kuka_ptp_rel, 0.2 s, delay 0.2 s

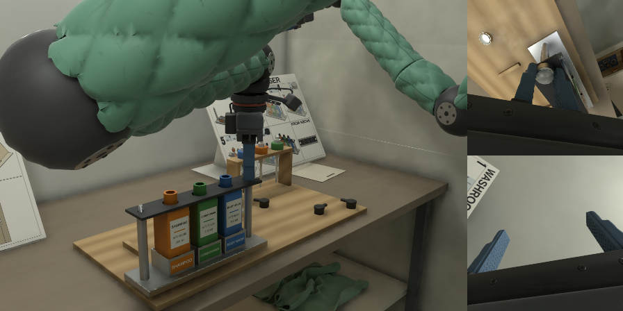R joints 34 11 11 93 66 -80 19, 937 -289 467, 60 76 -25, -18 44 88, 110. L joints 45 42 -71 115 55 -92 113, 610 126 162, 0 0 -100, -71 70 0, 24. Torso joints 945. Base. Camera 7 753 444, 69 -67 -28, -70 -72 0

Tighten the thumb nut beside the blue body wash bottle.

L: PTP_REL {A1 3.26, A2 0.59, A3 -3.85, A4 -0.13, A5 1.95, A6 2.35, A7 -21.28}
L: GRIP(0.4)
